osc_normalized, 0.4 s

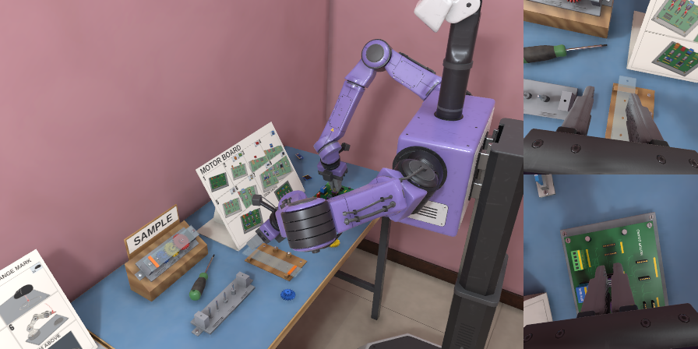R 426 -223 58, -4 -34 -94, -100 8 2, 10. L 478 251 125, 64 -5 -77, -7 -100 0, 45. Base. Camera -113 1157 987, 46 -73 -51, -86 -51 -4

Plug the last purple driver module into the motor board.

[-0.001, 0.000, -0.007, 0.000, 0.000, 0.000, 1.00, 0.000, 0.000, 0.000, 0.000, 0.000, 0.000, 0.04, 0.000, 0.000, 0.000]
